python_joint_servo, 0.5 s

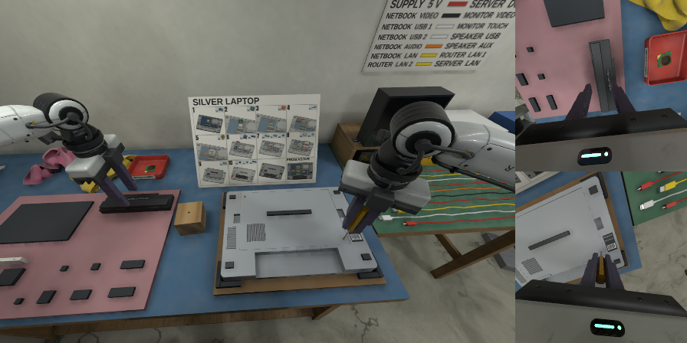R joints 77 56 -74 123 -93 99 -88, 374 -224 934, 0 -1 -100, -43 -90 1, 17. L joints 94 61 -100 90 -88 83 -58, 490 377 902, 0 0 -100, 100 5 0, 46. Torso joints 363. Base. Head 0 45. Camera 150 0 1335, 71 0 -71, 0 -100 0
right.servo_j([1.347, 0.971, -1.293, 2.152, -1.630, 1.724, -1.534])
right.gripper.move(0.017)
left.servo_j([1.641, 1.059, -1.753, 1.565, -1.536, 1.449, -1.016])
left.gripper.move(0.046)
torso.move(0.363)
base.move(0.000, 0.000, 0.000)
head.move(-0.001, 0.785)

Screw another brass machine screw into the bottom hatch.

right.servo_j([1.330, 0.982, -1.292, 2.158, -1.640, 1.708, -0.347])
right.gripper.move(0.000)
left.servo_j([1.641, 1.057, -1.753, 1.561, -1.535, 1.450, -1.017])
head.move(-0.002, 0.785)
